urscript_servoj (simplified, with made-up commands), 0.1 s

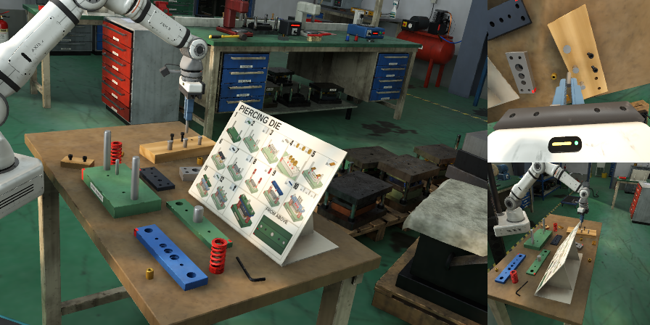R joints 37 37 83 0 60 14, 549 -367 149, 0 0 -100, 78 62 0, 9. Torso joints 506. Base. Camera -962 -976 652, 90 24 -37, 30 -95 11
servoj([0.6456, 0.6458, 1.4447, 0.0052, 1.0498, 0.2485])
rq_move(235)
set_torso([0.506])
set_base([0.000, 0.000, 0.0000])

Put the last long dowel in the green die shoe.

servoj([0.7057, 0.5563, 1.5753, -0.0038, 1.0133, 0.0479])
rq_move(254)
set_base([0.000, 0.000, 0.0001])
